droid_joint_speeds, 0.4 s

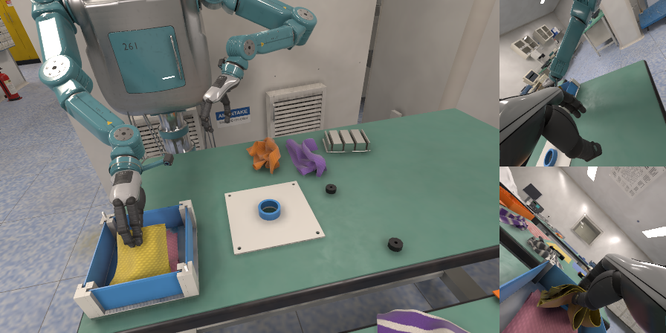R joints 63 -5 -83 35 -20 -39 97, 705 -9 99, 55 1 -84, 84 1 55, 0, tips 14 35 126, 18 50 125, 5 50 126. L joints 22 66 -43 137 50 -50 12, 345 184 144, 5 -6 -100, -65 76 -8, 62, tips 15 -8 124, 21 -86 125, 4 -85 125. Torso joints 366. Base. Camera 1102 175 503, -81 10 -57, 18 98 -8

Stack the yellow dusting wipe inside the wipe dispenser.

[-0.05, 0.03, 0.06, 0.07, 0.29, -0.02, -0.28, 1.00, 0.000, 0.000, 0.000, 0.000, 0.000, 0.000, 0.000, 0.000, 0.000, 0.00, 0.00, 0.00, 0.00, 0.00, 0.00, 0.00, 0.36, 0.000, 0.000, 0.000, 0.000, 0.000, 0.000, 0.000, 0.000, 0.000, 0.000, 0.000, 0.000, 0.000]
